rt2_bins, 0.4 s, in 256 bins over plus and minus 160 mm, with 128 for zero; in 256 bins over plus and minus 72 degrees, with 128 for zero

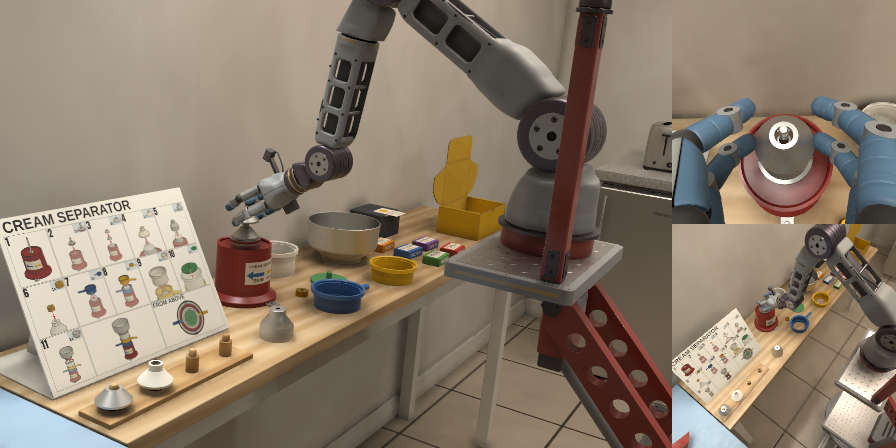R 827 0 196, 82 0 -57, -1 -100 0, 48, tips 18 -32 147, 18 32 147, -18 34 147, -18 -34 147. Base. Camera -212 1382 624, 49 -84 -25, -85 -52 8

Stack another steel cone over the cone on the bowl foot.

0 128 128 108 128 128 128 157 128 128 128 128 128 128 128 127 128 128 129 128 128 128 128
